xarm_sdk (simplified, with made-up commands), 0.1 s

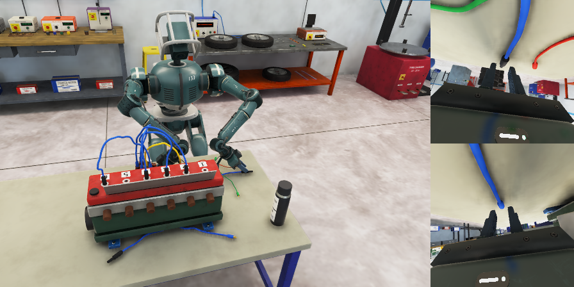R 459 -204 32, -3 -71 -71, 100 -5 0, 25. L 502 254 33, 9 70 -71, -99 12 0, 27. Base. Camera 1606 -260 954, -80 25 -54, 27 96 5
right.set_servo_cartesian([459.2, -204.2, 31.5, 179.6, 44.9, 86.8])
right.set_gripper_position(195)
left.set_servo_cartesian([502.2, 254.0, 32.5, -179.6, 44.7, -96.4])
left.set_gripper_position(210)
base.move(0.0, 0.0, 0.0)

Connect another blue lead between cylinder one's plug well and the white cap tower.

right.set_servo_cartesian([459.2, -204.2, 19.5, 179.5, 44.9, 86.8])
left.set_servo_cartesian([502.2, 254.0, 20.5, -179.5, 44.7, -96.4])
base.move(-0.1, -0.1, 0.0)
